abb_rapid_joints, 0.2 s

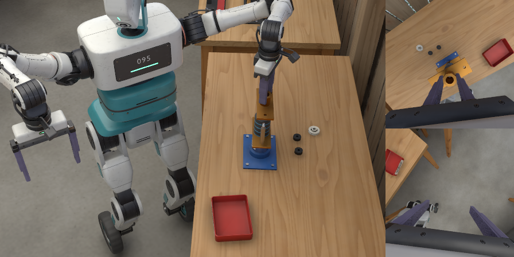R joints -31 138 40 66 127 -104 10, 472 -407 1193, 0 0 -100, 0 -100 0, 128. L joints 127 61 -103 103 -68 105 79, 409 319 1095, 0 0 -100, 59 -81 0, 39. Torso joints 347. Camera 1532 -491 2301, -64 31 -70, 45 89 -2
T_ROB_R: MoveAbsJ [-30.9,137.7,40.4,66.0,127.2,-104.1,9.8], vmax, fine, tool0;
T_ROB_R: g_MoveTo 128.0;
T_ROB_L: MoveAbsJ [127.3,60.8,-103.2,103.3,-68.0,105.1,79.3], vmax, fine, tool0;
T_ROB_L: g_MoveTo 38.6;
Set_torso [346.7];

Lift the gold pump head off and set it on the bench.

T_ROB_R: MoveAbsJ [-30.9,137.6,40.4,66.1,127.2,-104.0,9.8], vmax, fine, tool0;
T_ROB_L: MoveAbsJ [128.5,60.3,-103.9,97.4,-68.9,107.1,74.0], vmax, fine, tool0;
T_ROB_L: g_MoveTo 28.6;
